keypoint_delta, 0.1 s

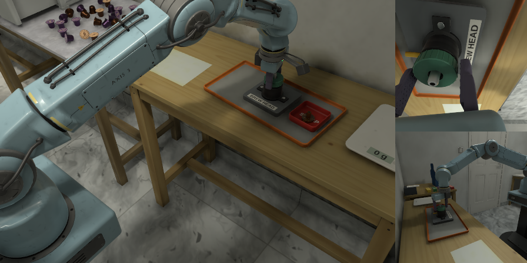R 160 618 836, -1 100 1, -48 1 -88, 63. Base. Camera 698, -4 68 73, 100 6 0

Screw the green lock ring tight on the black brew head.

R512501497467500510533500490 B500500500
